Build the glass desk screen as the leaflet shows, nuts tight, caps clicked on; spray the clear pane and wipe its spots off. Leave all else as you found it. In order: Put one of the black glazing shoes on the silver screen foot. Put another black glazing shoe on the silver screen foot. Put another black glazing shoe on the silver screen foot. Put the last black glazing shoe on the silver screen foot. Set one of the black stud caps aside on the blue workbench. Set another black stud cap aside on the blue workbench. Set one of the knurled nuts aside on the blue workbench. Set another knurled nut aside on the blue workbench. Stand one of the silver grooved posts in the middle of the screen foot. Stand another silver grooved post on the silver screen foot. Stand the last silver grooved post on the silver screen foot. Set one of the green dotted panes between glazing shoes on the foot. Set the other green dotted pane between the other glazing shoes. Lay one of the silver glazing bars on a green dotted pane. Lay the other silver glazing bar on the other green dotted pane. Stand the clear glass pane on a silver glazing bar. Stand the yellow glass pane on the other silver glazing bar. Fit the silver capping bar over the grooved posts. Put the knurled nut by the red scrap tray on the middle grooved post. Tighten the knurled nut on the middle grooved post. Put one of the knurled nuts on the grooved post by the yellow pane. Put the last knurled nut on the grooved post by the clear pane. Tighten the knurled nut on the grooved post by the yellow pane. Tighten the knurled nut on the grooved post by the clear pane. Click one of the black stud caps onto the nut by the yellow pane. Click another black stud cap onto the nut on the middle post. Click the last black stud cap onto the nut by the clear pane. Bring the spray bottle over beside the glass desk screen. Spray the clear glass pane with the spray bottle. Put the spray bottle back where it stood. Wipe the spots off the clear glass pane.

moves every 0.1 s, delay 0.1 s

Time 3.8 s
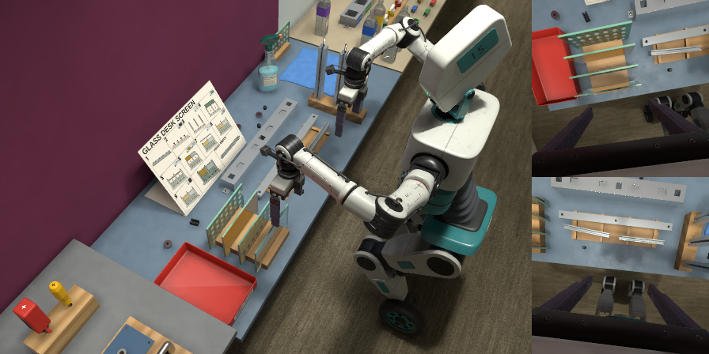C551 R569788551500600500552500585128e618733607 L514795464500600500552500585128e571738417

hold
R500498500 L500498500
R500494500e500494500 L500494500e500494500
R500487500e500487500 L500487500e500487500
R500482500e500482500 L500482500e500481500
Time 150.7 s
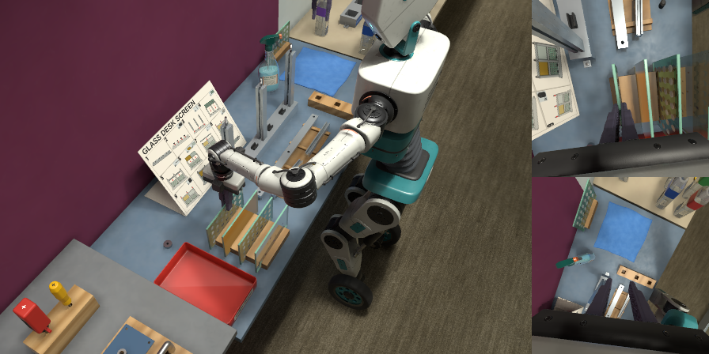C551 R550751658500600500597500475039e620708673 L465820485500600499587500451006e519734437

L500469500
L500455500
L500447500
L500445502
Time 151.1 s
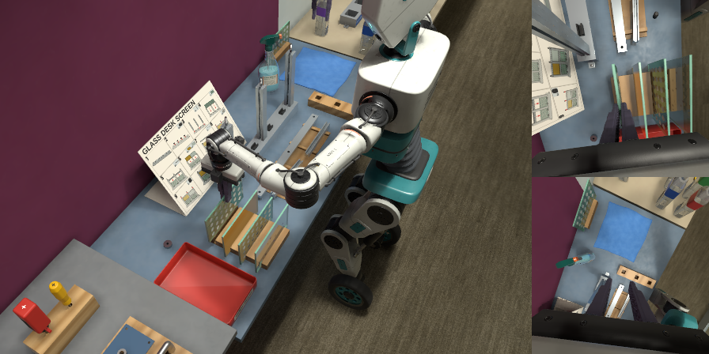C551 R550751658500600500597500475039e620708673 L465806485500600499587500451006e520732436

L501444506
L502445511
L503447518e490484511
L504450525e487483514
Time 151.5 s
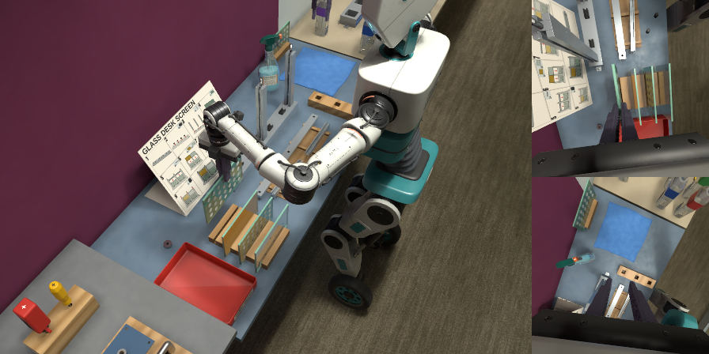C551 R550751658500600500597500475039e620708673 L466780490500600500587499451006e518727438

L506453531e484482519
L508458535
L508461539
L509463542
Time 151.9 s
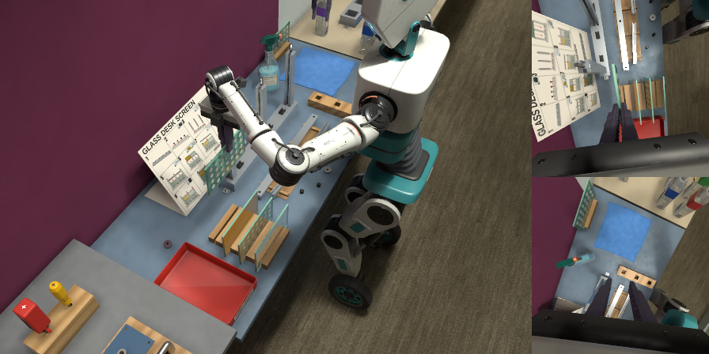C551 R550751658500600500597500475039e620708673 L469761505500600499587499451006e510719448

L509466543
L509467544e490470531
L509468545e496462532
L510467545e500461534
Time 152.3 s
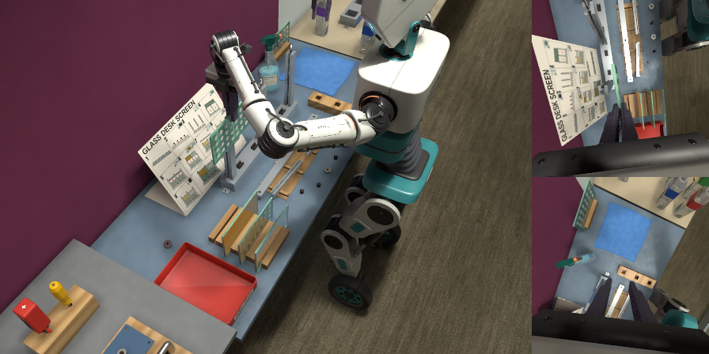C551 R550751658500600500597500475039e620708673 L472749521501600499587499451006e506711459

L510468545e502464537
L509467545e505465539
L509467544e506470542
L510470544e505478543
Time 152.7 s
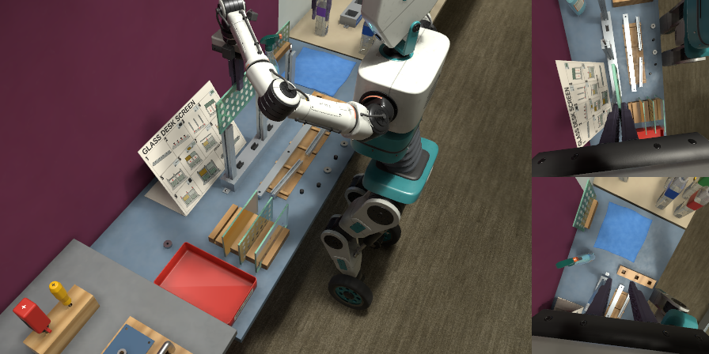C551 R550751658500600500597500475039e620708673 L477733543501600499587499451006e507691480

L509483543e503487540
L508500540e501495532
L505521525e496505513
L502535508e492513495
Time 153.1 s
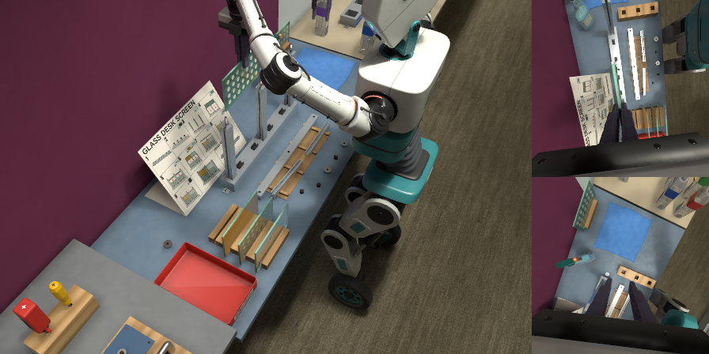C551 R550751658500600500597500475039e620708673 L481731559500600499587500451006e508688493

L500532499e493512490
L500520498e496507494
L500508500e499503498
hold
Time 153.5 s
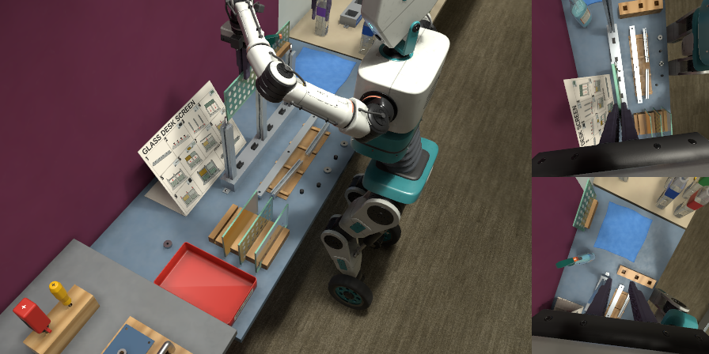C551 R550751658500600500597500475039e620708673 L481743559500600499587500451006e505693491

hold
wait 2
L501500500
L501502500500501501500
L500504500
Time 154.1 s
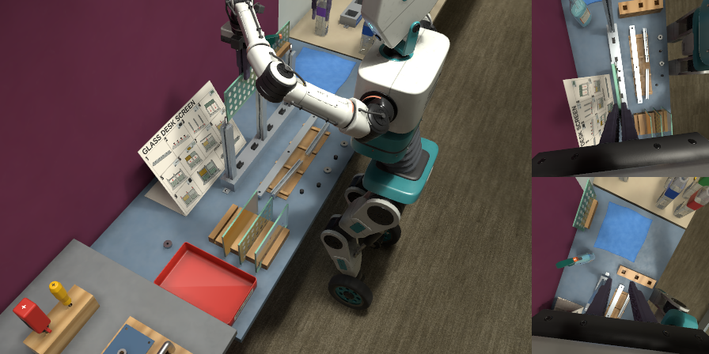C551 R550751658500600500597500475039e620708673 L481744559500600499587500451006e505693490

L500504500
L500504500
L501504500
L501504500
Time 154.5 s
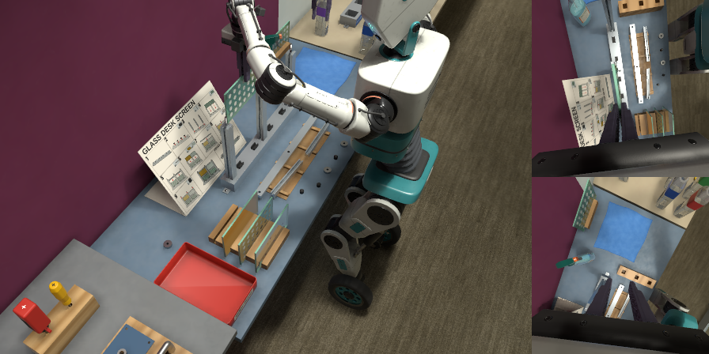C551 R550751658500600500597500475039e620708673 L481746560499600500587500451006e504694490

L500504499
L500503499
L500501500
hold
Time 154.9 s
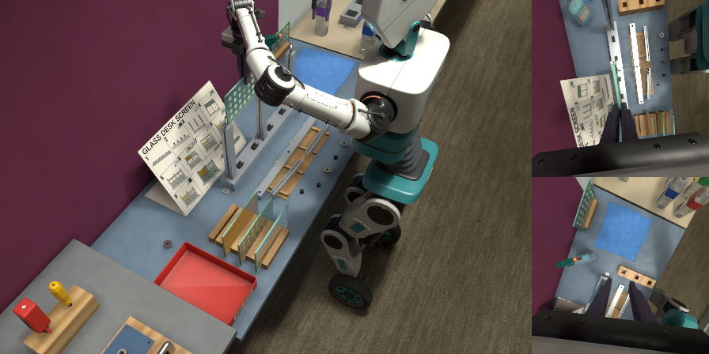C551 R550751658500600500597500475039e620708673 L481748559499600500587500451006e504694489

hold
L500505500
L500513500
L500523500
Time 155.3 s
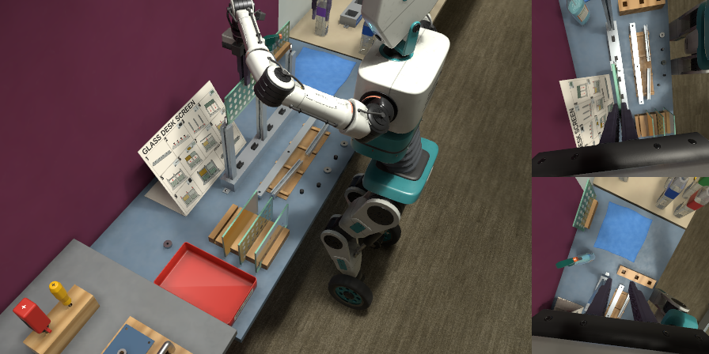C551 R550751658500600500597500475039e620708673 L481751559499600500587501451006e503696489

L500531500e495509496
L500535500e495510496
L500535499e494512497
L501535499e494513498
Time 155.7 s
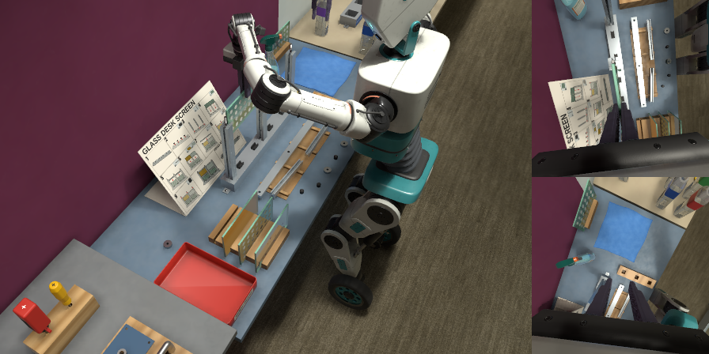C551 R550751658500600500597500475039e620708673 L481766559499600500587501451006e501701487

L500535500e495513499
L500535500e495514500
L500535500e495513501
L500535500e495513501
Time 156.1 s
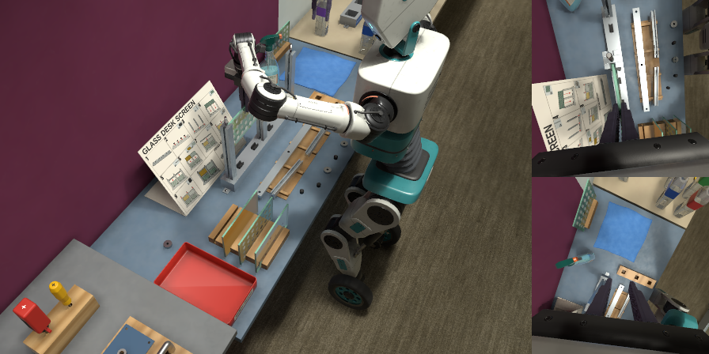C551 R550751658500600500597500475039e620708673 L481782559499600500587500451006e498707487

L501535500e495514502
L500535500e495515503
L500535500e495516505
L500532500e496514504
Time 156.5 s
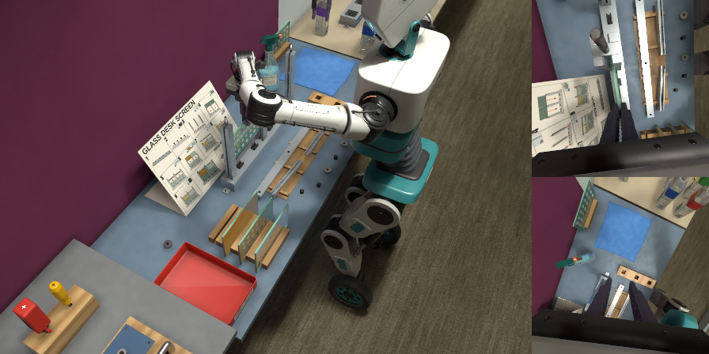C551 R550751658500600500597500475039e620708673 L481798559499600500587500451006e496714488

L500528500e497511504
L500519499e498508503
L500511500e499505502
L500507500500499500500e499504503
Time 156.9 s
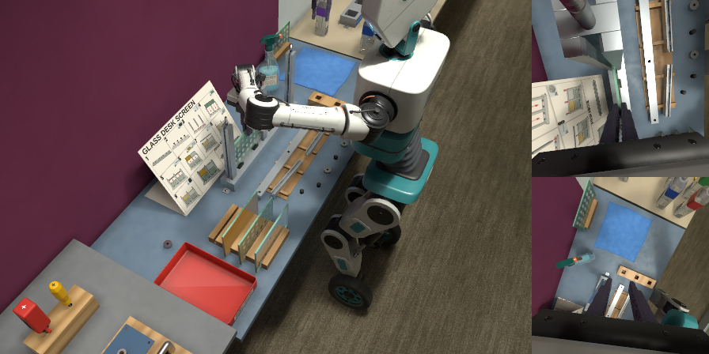C551 R550751658500600500597500475039e620708673 L481808559499600500587500451006e495718489

L500506500e499504502
L500504500500500500500e500501500
L500503500
hold
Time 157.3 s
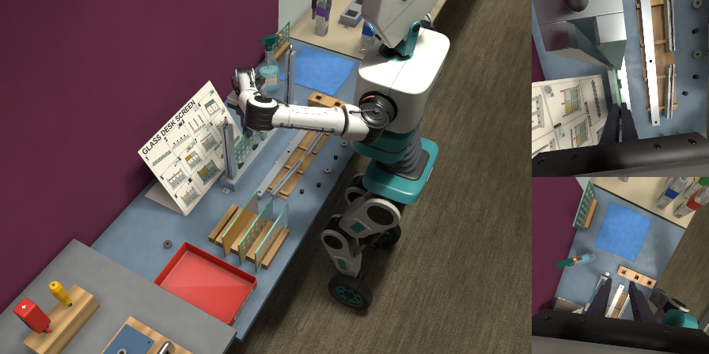C551 R550751658500600500597500475039e620708673 L481810559500600499587500451006e495719490

hold
hold
L500499500
hold
hold
hold
L500500500500500500516
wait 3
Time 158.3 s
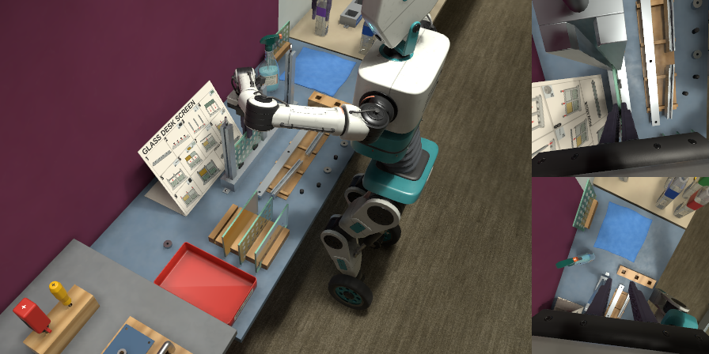C551 R550751658500600500597500475039e620708673 L481810559500600499587500451013e495719490

hold
hold
L500498500
L500493500
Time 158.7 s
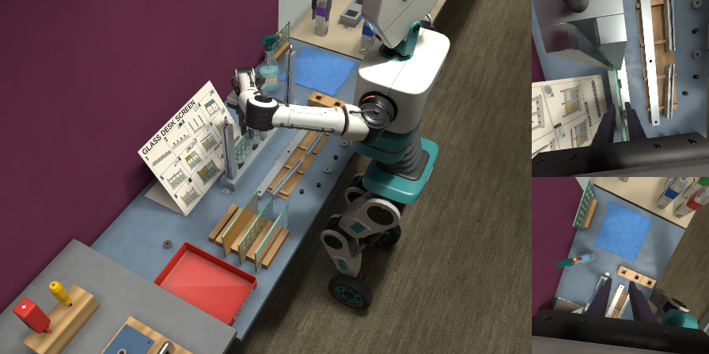C551 R550751658500600500597500475039e620708673 L481810560500600499587500451022e495719490

L500484499
L501471499
L504462494
L511463481e508481476
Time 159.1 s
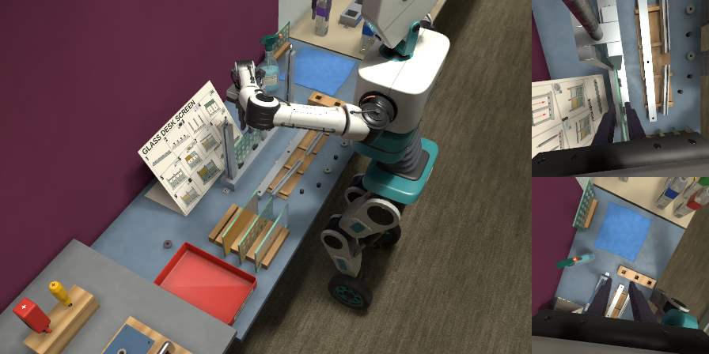C551 R550751658500600500597500475039e620708673 L481801559500600500587500451022e496716488

L517473467500500500510e510486464
L522488458e512495456
L524499453e514503453
L525504451e517508451
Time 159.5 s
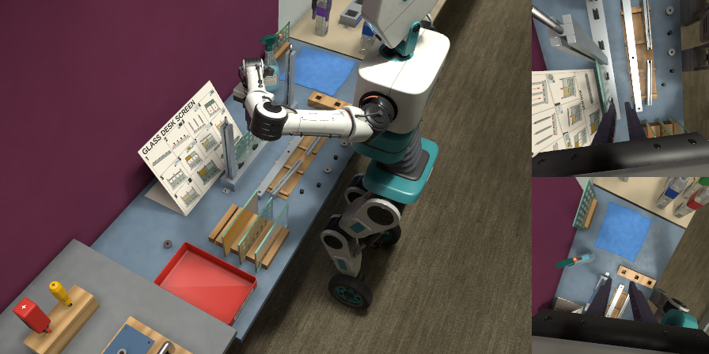C551 R550751658500600499597500475039e620708673 L490792541499600500587501451031e501711468

L522504450
L519504449
L514504448
L508504446
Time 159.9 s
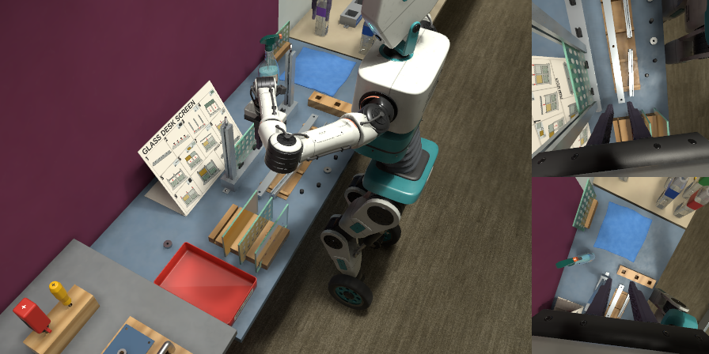C551 R550751658500600499597500475039e620708673 L498793520499600501587501451032e512719445

L503504445
L498505445499500499500
L493504446
L488504446
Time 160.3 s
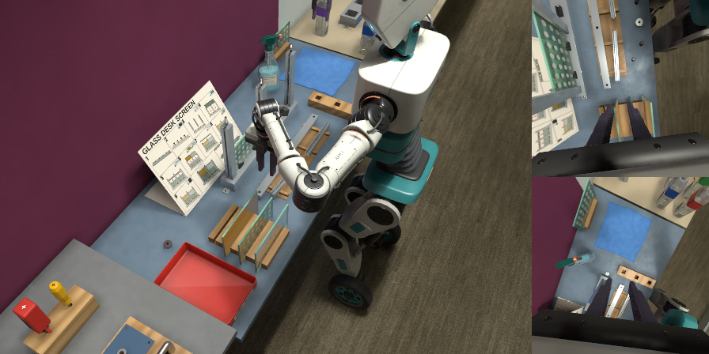C551 R550751658500600499597500475039e620708673 L498794499500600501587501451032e526730431

L486505447
L486508447e533526487
L488516453e527522492
L492528469e518510495
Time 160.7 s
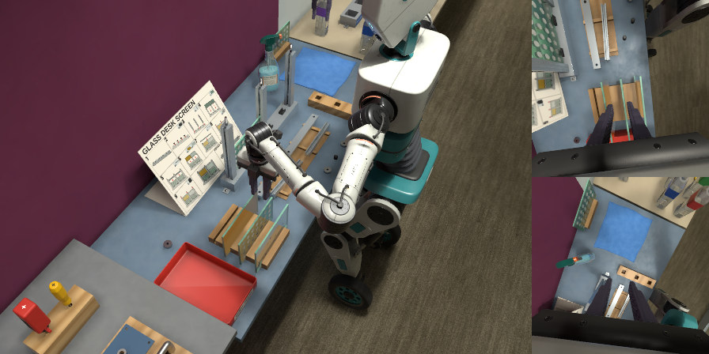C551 R550751658500600500597500475039e620708673 L492798475500600501587501451032e545745422

L496534483e511499496
L498526493
L499516498
hold
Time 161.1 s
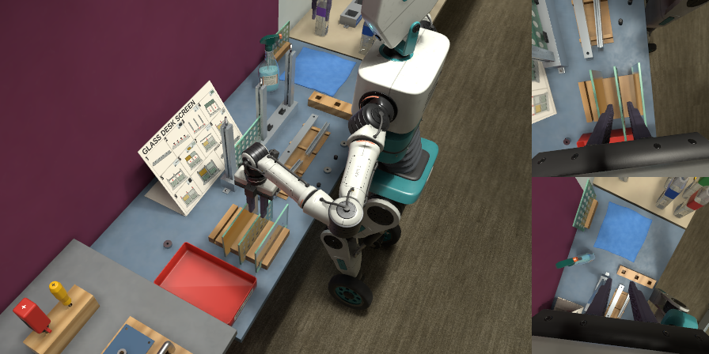C551 R550751658500600500597500475039e620708673 L491809470500600500587500451032e548745421

hold
hold
L500505500
L500512500
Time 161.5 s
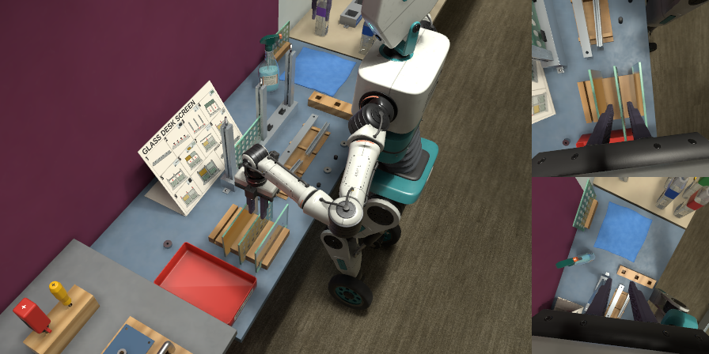C551 R550751658500600500597500475039e620708673 L491810470500600500587500451032e548744421

L500519500
L500523500
L499520500
L499514500
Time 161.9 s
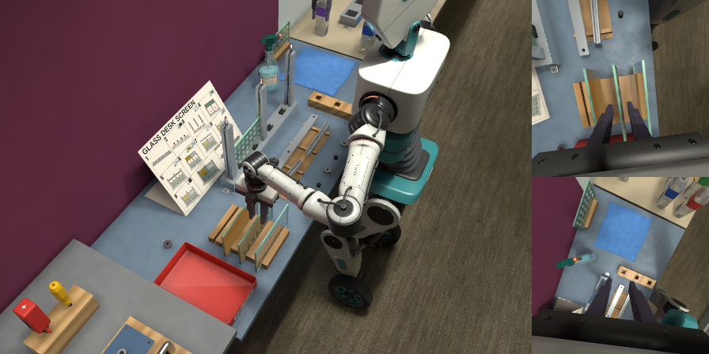C551 R550751658500600500597500475039e620708673 L491819470500600500587500451032e547743421

L500507500
hold
hold
L500500500500500500468
hold
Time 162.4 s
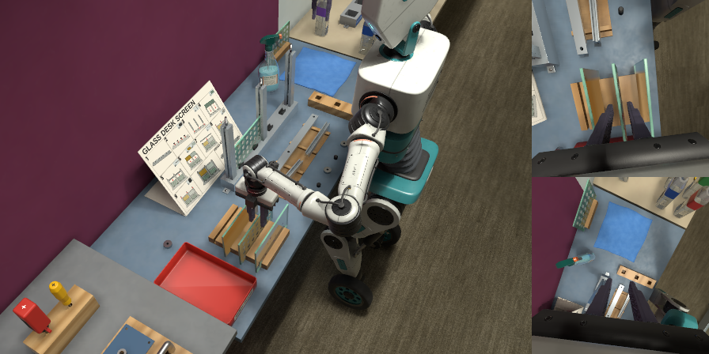C551 R550751658500600500597500475039e620708673 L491821470500600500587500451032e547743421

hold
hold
hold
hold
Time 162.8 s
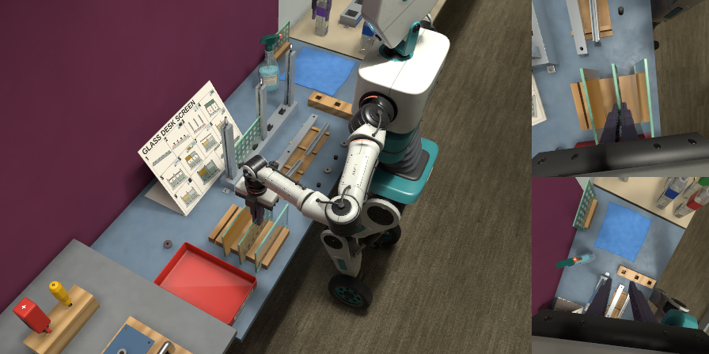C551 R550751658500600500597500475039e620708673 L491821470500600500587500451006e547743421

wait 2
L500493500
L500484500
L500470501
L500458503
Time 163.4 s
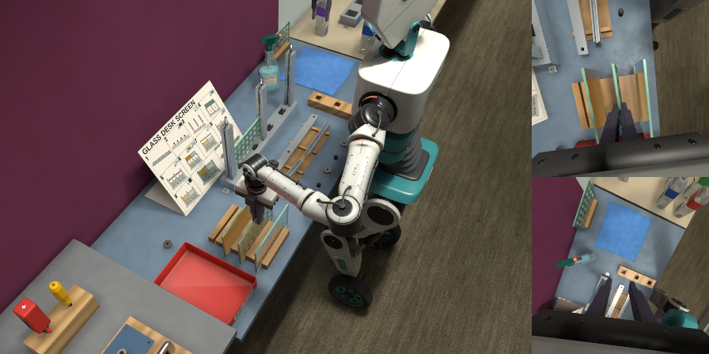C551 R550751658500600500597500475039e620708673 L491817470500600500587500451006e547743421

L501451509
L502451518
L503457530
L505465541
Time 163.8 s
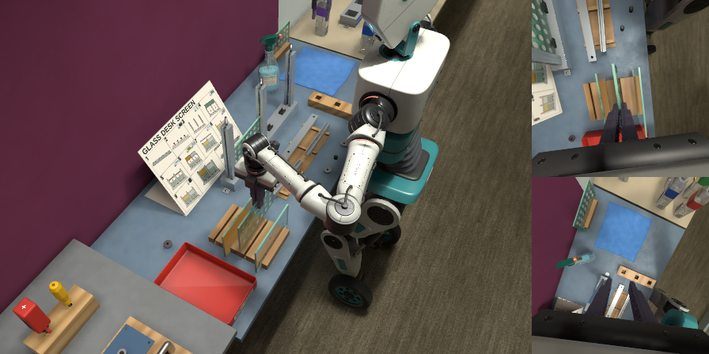C551 R550751658500600500597500475039e620708673 L492797476500600500587500451006e541740423

L506470546
L506472548
L506473549
L506473548e467468527
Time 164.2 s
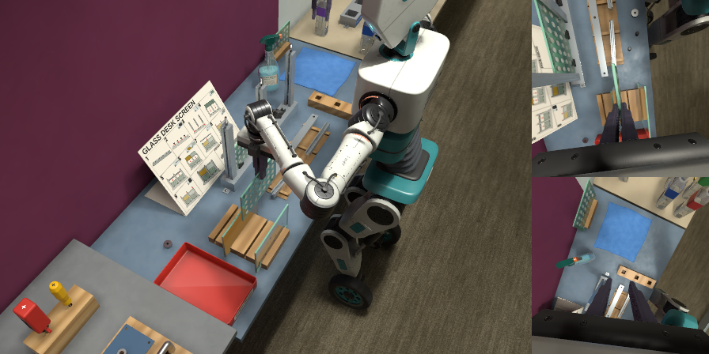C551 R550751658500600500597500475039e620708673 L494784496500600499587500451006e525729432

L506473548
L505472548
L506473549
L506473548
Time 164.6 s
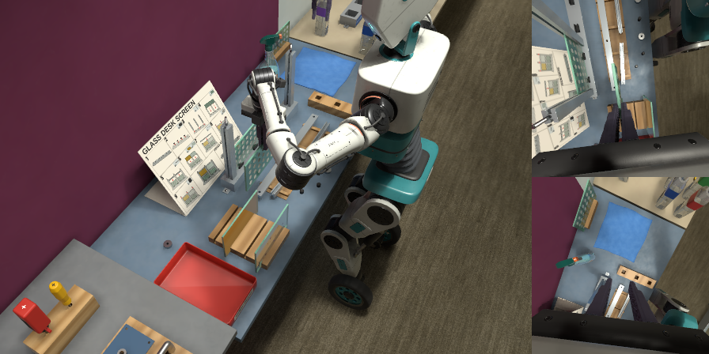C551 R550751658500600500597500475039e620708673 L497774514500600499587499451006e515718443

L506473548
L506473548e486471543
L506473548e490472544
L506473547e493475545
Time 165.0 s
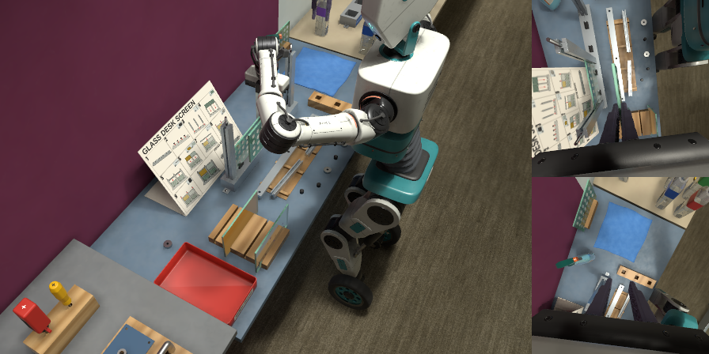C551 R550751658500600500597500475039e620708673 L499762535500600499587499451006e506705462

L506473547e496478546
L506473548e500479546
L506473548e503481547
L506473548e506483547
